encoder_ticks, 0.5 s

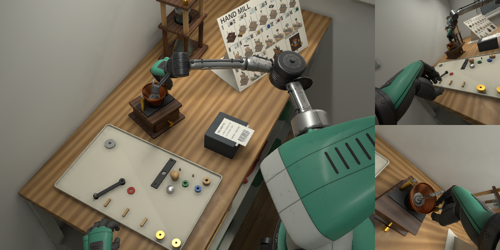R joints 128 69 -108 92 60 -80 46, 590 -473 991, -8 -25 -96, 89 -46 5, 10, tips 14 29 124, 15 65 126, 7 43 72, -10 40 65, -21 38 57. L joints 66 47 -43 94 114 -57 -35, 564 85 968, 1 -55 -83, -41 76 -51, 16, tips 15 -32 124, 21 -62 125, 4 -62 125, -13 -63 122, -28 -65 109. Torso joints 178. Base. Camera 256 473 2004, 16 -61 -78, -97 -25 -1
3504,2829,817,3091,2734,1141,2577,10,14,29,124,15,65,126,7,43,72,-10,40,65,-21,38,57,2795,2588,1561,3114,3348,1396,1645,16,15,-32,124,21,-62,125,4,-62,125,-13,-63,122,-28,-65,109,178,0,0,2048

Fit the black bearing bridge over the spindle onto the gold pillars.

3510,2828,825,3087,2738,1132,2567,10,15,30,125,15,64,125,7,43,74,-10,40,66,-21,38,59,2795,2588,1561,3115,3348,1397,1645,16,15,-31,124,21,-62,125,4,-63,125,-13,-63,122,-28,-64,109,178,0,0,2048
